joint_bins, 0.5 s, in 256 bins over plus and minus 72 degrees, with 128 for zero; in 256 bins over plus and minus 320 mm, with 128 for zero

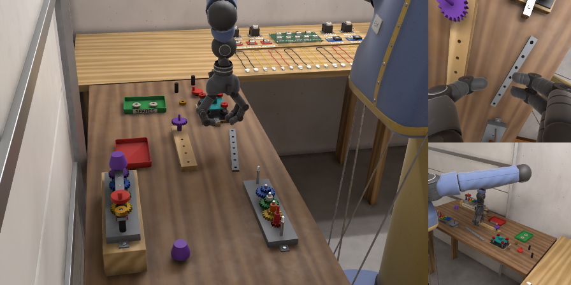R joints 106 41 -124 129 -64 -5 -21, 565 -206 95, 0 1 -100, -97 -24 -1, 43, tips 0 -34 158, 15 32 160, -15 32 160. Torso joints 794. Base. Camera 884 1310 915, -17 -85 -50, -98 18 2

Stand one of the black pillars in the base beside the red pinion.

134 153 119 119 126 131 84 72 128 128 128 128 128 128 128 128 128 129 128 128 128
